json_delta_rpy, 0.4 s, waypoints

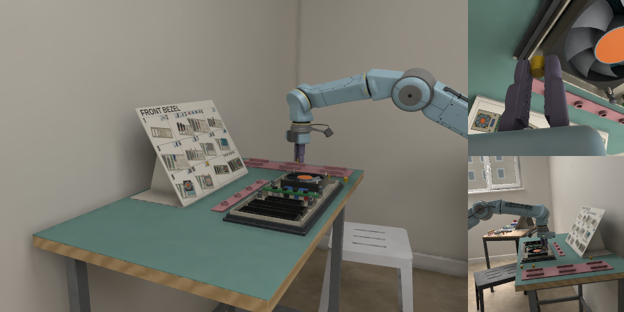R 734 -24 84, 0 -1 -100, -71 71 0, 13. Base. Camera 363 1166 352, 45 -87 -21, -89 -46 0

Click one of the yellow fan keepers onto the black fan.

{"arm": {"position": {"x": 8.9, "y": 18.0, "z": -9.0}, "rotation": {"roll": 0.2, "pitch": 0.1, "yaw": 0.0}, "grip": 0.00}, "base": {"forward": 0.1, "left": 0.0, "turn_left": 0.0}}
